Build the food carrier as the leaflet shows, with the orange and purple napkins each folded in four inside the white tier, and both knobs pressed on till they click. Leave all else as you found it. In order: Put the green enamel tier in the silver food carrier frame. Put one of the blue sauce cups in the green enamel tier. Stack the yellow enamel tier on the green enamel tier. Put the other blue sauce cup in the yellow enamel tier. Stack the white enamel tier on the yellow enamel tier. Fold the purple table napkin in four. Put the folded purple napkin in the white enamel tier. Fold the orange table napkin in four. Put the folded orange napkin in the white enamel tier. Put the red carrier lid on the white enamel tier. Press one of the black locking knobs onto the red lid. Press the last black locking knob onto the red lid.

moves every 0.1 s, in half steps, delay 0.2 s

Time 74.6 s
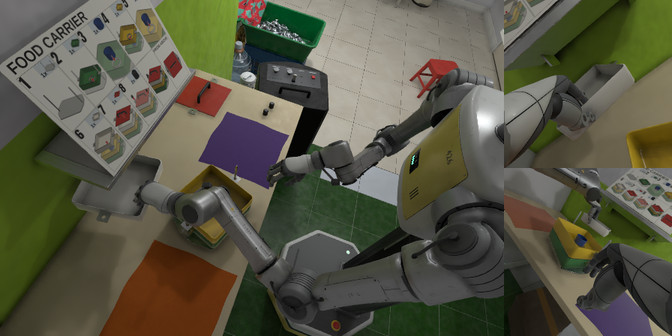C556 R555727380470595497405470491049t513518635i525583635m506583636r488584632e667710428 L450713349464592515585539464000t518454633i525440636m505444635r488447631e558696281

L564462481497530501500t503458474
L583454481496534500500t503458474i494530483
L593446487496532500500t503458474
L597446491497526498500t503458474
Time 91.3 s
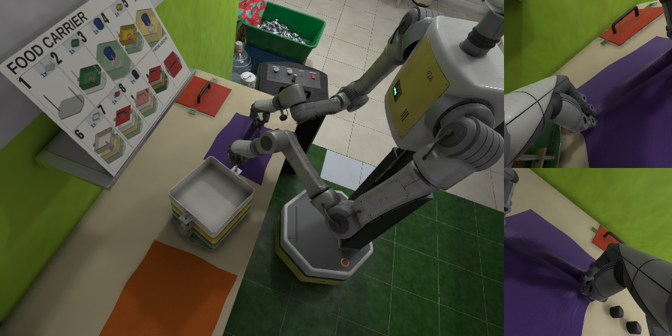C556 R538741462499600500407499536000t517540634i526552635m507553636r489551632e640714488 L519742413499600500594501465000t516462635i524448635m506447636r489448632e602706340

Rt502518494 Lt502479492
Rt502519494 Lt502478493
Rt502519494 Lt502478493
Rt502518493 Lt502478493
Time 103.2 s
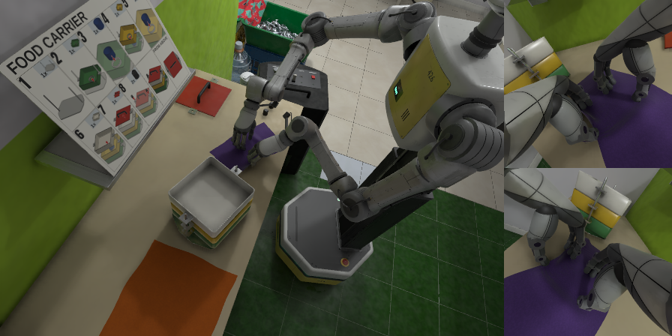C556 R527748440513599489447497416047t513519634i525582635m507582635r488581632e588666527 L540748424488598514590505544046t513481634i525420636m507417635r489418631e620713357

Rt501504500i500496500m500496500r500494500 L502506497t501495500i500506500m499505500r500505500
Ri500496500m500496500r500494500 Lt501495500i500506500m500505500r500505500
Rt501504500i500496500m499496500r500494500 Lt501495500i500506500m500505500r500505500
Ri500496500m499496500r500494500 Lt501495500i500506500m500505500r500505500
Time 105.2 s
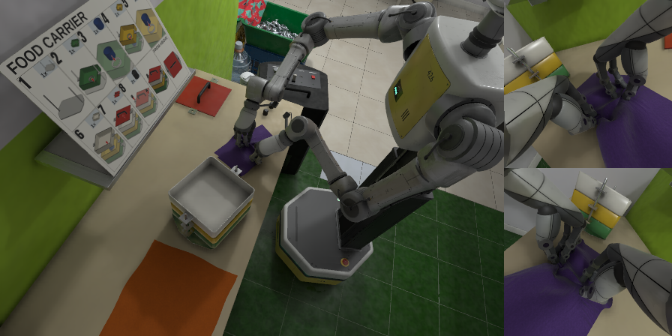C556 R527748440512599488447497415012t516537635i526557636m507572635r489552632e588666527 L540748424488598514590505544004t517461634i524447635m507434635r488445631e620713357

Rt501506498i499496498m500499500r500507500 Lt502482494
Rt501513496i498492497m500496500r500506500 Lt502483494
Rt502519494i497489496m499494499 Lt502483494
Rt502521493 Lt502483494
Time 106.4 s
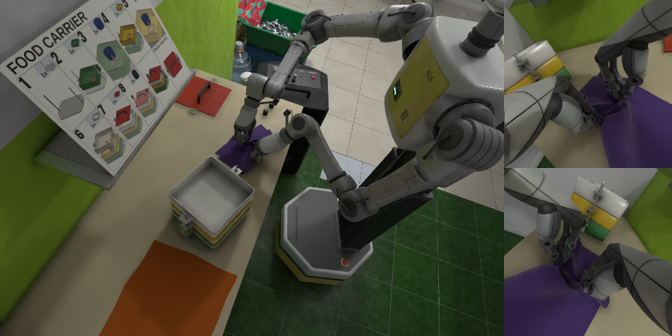C556 R527743441513599488447497416002t517544634i525557637m506566634r489556631e588664530 L540743424488598514590504544000t517458634i525446636m507439633r488447631e619713358

Rt502516494 Lt501485495i497513495
Rt502516494 L499498497t501486495
Rt502516494 Lt501486495
Rt502516494i497485494 Lt501485494
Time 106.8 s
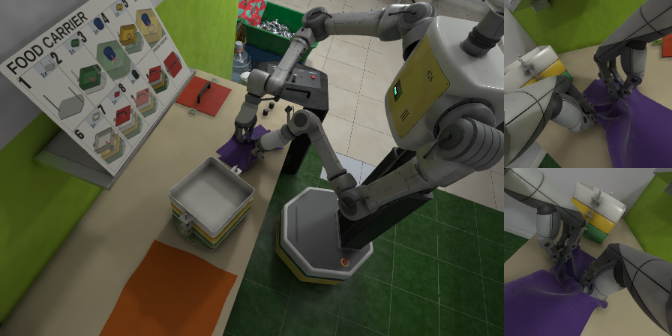C556 R527741441513599489447497416002t517544634i525557637m506565634r489556631e588663530 L540740424489598514590504544000t517457634i524445636m507440633r488447631e619713358

Rt502516494 Lt501485494
Rt502516494 L504500498t501485494
Rt502516494 Lt501485494
Rt501516494 L502500497t501485494
Rt501516494 Lt501484494
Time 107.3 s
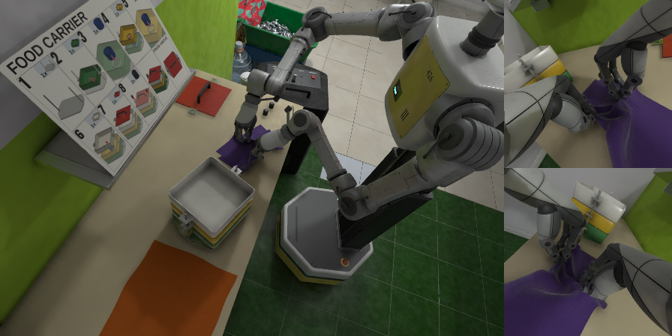C556 R527741441513599488447497415001t517544634i526557636m506565634r489556631e588663530 L540741424489598514590504544000t517457634i524445636m507440633r488447631e619713358

Rt501516494 Lt501484494i498513495
Rt501516494 Lt501484494
R501484498t501516494 L501486498t501485494
R501462498t501516494 L501462498500502500500t501485494m500501500r500501500
R502444497499504502500t501516494 L500444496499504502500t501485495
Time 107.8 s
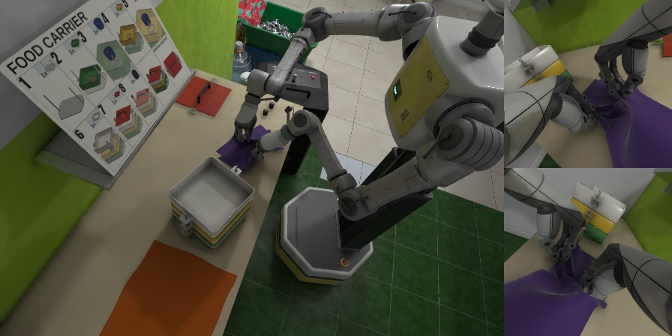C556 R527740441513599488447497416001t517544634i526557636m506565634r489556631e588662531 L540740424489598514590504544000t518456633i527446636m507440633r488447631e619713358

R502434497498508503500t501516494 L497434494500506504500t501485495e475494499
R502428497497512505500t501516494 L493428492499510506500t501485495e468492491
R500428493495518509500t501516494 L487428486497516510500t501485494e467490481
R498430492493524512500t501516494 L483430481497520512500t501485494m500501500r500501500e468490472
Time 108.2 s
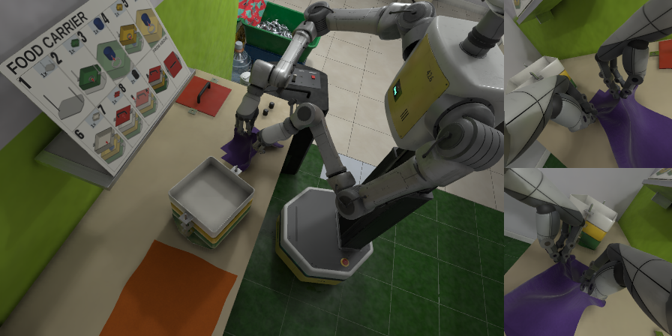C556 R526726441509599486442494419001t517544634i526557636m506565634r489556631e590658535 L539726423486598514592507539000t518455634i527445636m507441633r488448631e615712358

R499430490493526512500t501516494 L481430480498522515500t501485494e464490466
R499424490493528512500t501516494 L483424481498522515500t501486495e460486465
R498416492492528514500t501516494 L480416482498522515500t501486495e454482471
R498410492492526514500t501516494 L480410482497522512500t501486495e451478477
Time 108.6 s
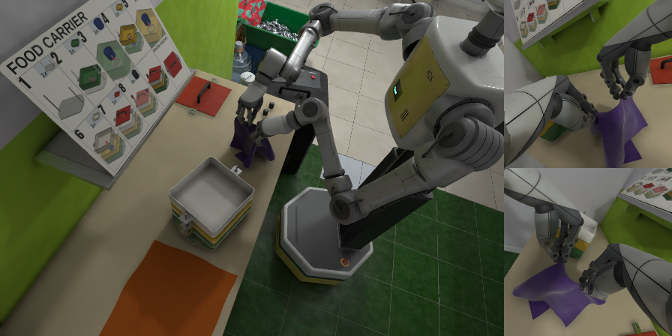C556 R525707439495598480427483434001t517544634i526557636m506565633r489556631e596662538 L534707419477596515596519521000t518454633i527445636m507441633r489449631e607709351

R499406490493524512500t501516494 L482406483497520512500t501486495e447476483
R500404488494524510500t501516494 L484404484499518513500t501486494e441470482
R500404488496524511500t501516494 L484404484499518513500t501486494e433462476
R500406488495524513500t501516494 L482406483497520512500t501486494e436458475
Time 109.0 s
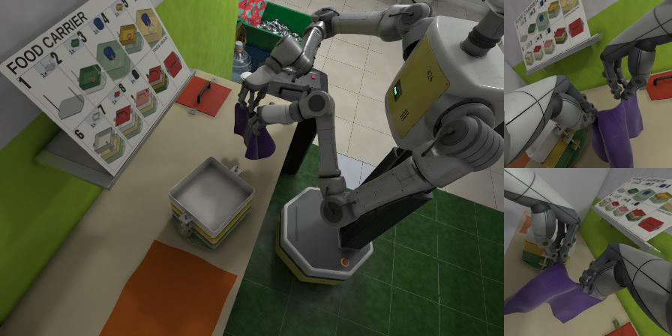C556 R524689438484596477418474448001t517544634i526557637m506565633r489556631e597665537 L530689416472594517596527508000t518454633i527445636m507441633r489449631e596704346

R500412488493526512500t501516494 L480410482497522512500t501486495e446460474
R499424486492528514500t501516494 L479422484498524515500t501486495e457464466
R497438485494530515500t501516494 L478438483497524517500t501486495
R499454486495528513500t501516494 L480452482498522515500t501486495
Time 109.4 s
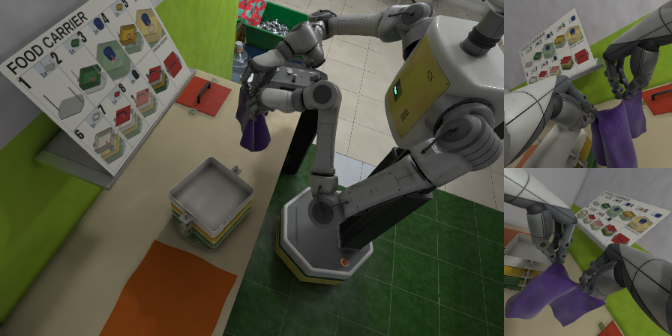C556 R523670436470592476413463467001t517544634i526557637m506565634r489556631e592666532 L525670413465591521592537491000t518454633i527445636m507441633r489449631e583695340

R501466487496524511500t501516494 L484464484499520513500t501486494
R502476489497518510500t501516494 L488474489501516510500t501486494m500501500
R500484493496512507500t501516494 L492484493500510507500t501486494
R500492496498506503500t501516494 L498490496500506504500t501486495
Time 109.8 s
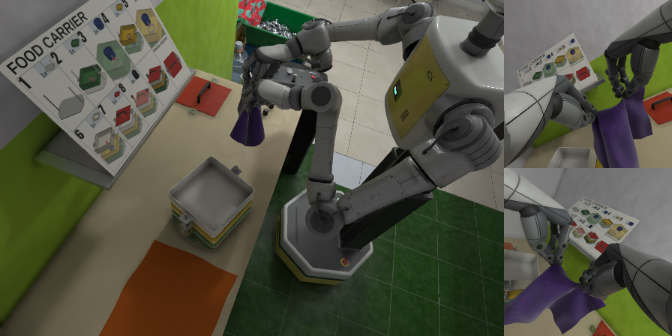C556 R522662433458588479412455485001t518544634i526557637m506565634r489556631e587670523 L520662410460588525586545477000t518453633i527445636m507442633r489449631e580691332

Rt501516494 Lt501486495
R503498499t501516494 Lt501486495
Rt501516494 Lt501486494
Rt501516494 Lt501486494
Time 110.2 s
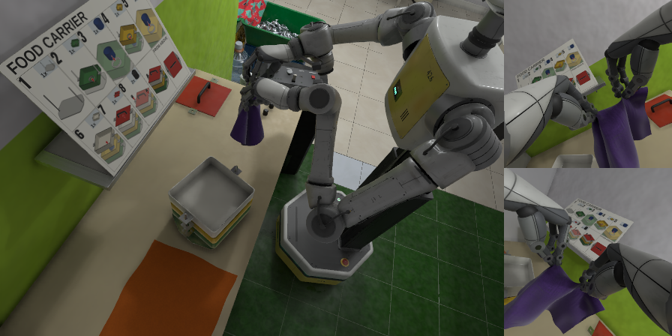C556 R521661433456588480412453488001t518544634i526557637m506565633r489556631e587671521 L519661410459588526585547475000t518453634i527445636m507442633r489449631e580690330

Rt501516494 Lt501486494 B501502501
Rt501516494 Lt501486494 B504508505
Rt501516494 Lt501486494 B508519513
Rt501516494 Lt501486495 B513532521
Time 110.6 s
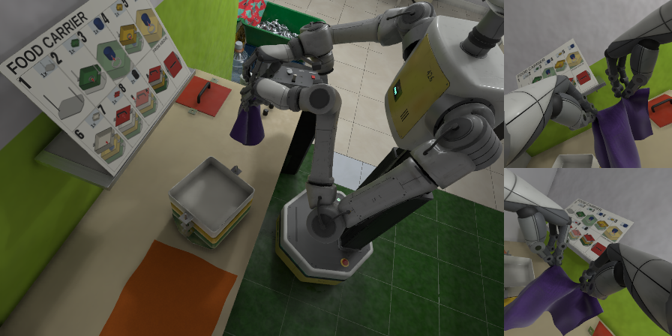C556 R521660431456587479413453488001t518544634i526557637m506565633r489556631e585671519 L519660408459588526585547475000t518453633i527445636m507442633r489449631e580690328

Rt501516494 Lt501486495 B518542528
Rt501516494 Lt501486495 B521549533
Rt501516494 Lt501486494 B522554536
Rt501516494 Lt501486494 B523557537
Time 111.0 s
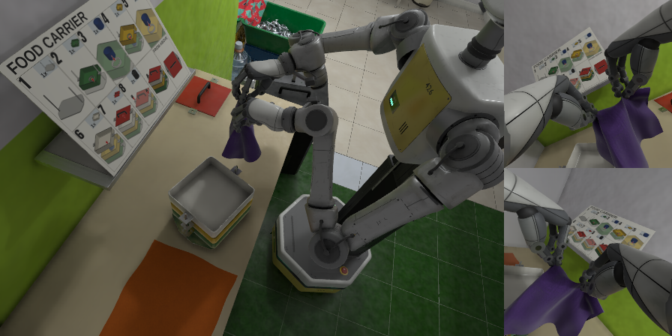C556 R510661401458588476414453480001t518544634i526557637m506565633r489556631e567671495 L511661378457588523587547483000t518453634i528444636m507442633r489449631e579690304

Rt501516494 Lt501486494 B523556537
Rt501516494 Lt501486494 B521552535
Rt501516494 Lt501486494 B519546531
Rt501516494 Lt501486494 B516538526
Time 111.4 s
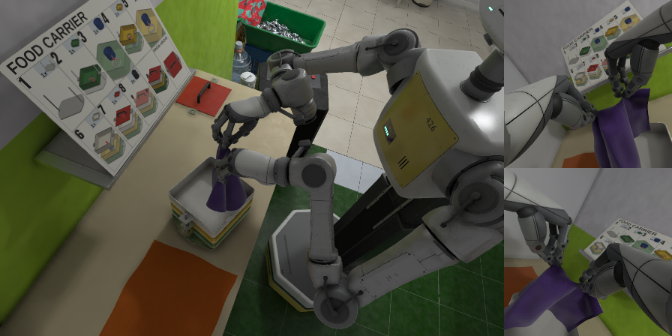C556 R501661356462588471417454470001t518544634i526557637m506565634r489556631e548671460 L504661333455587517588547493000t518453633i527445636m507442633r489449631e579690272

Rt501516494 Lt501486495 B511527519
Rt501516494 Lt501486495 B506515510
Rt501516494 Lt501486494
Rt501516494 Lt501486494
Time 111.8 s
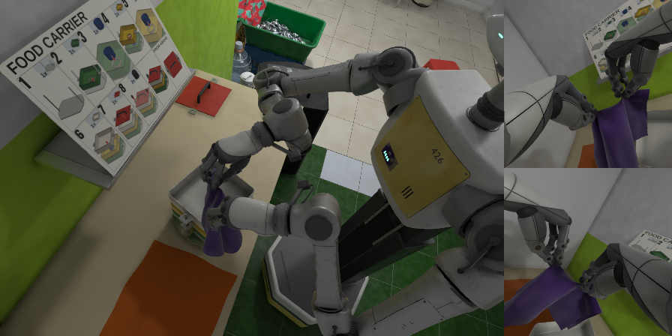C556 R498661337463588470418454466001t518544634i526557637m506565634r489556631e539671441 L503661315454587516588547498000t518453634i527444636m507442633r489449631e582690255

Rt501516494 Lt501486494
Rt501516494 Lt501486494
Rt501516494 Lt501486494
Rt501516494 Lt501486494
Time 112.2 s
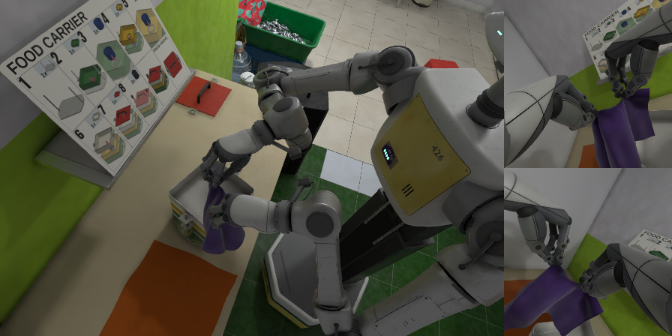C556 R499661340463587469418453466001t518544634i526557637m506565633r489556631e539671441 L503661317454588515588547497000t518453633i527445636m507442633r489449631e582690255

Rt501516494 Lt501486495
Rt501516494 Lt501486495
Rt501516494 Lt501486495
Rt501516494 Lt501486494
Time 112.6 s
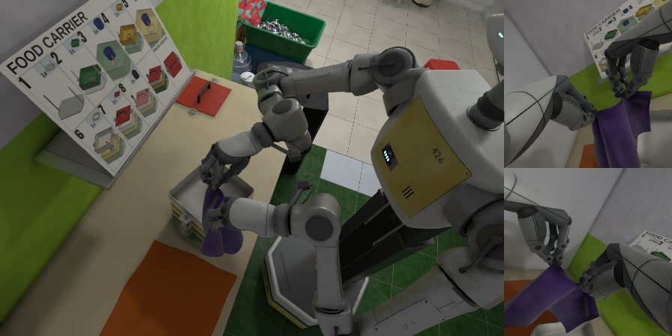C556 R499661339463588469418453466001t518544634i526557637m506565633r489556631e539671441 L503661316454587515588547497000t518453634i527444636m507442633r489449631e582690255

Rt501516494 Lt501486494
Rt501516494 Lt501486494
Rt501516494 Lt501486494
Rt501516494 Lt501486494
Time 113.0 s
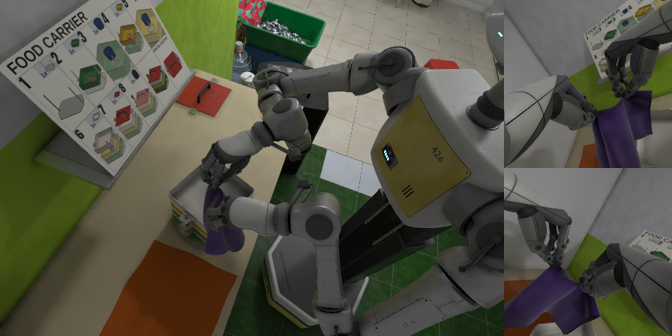C556 R498661339463588469418453466001t518544634i526557637m506565634r489556631e539671441 L503661316454587515588547497000t518453633i527444636m507442633r489449631e582690255

Rt501516494 Lt501486494
Rt501516494 Lt501486495
Rt501516494 Lt501486495
Rt501516494 Lt501486495
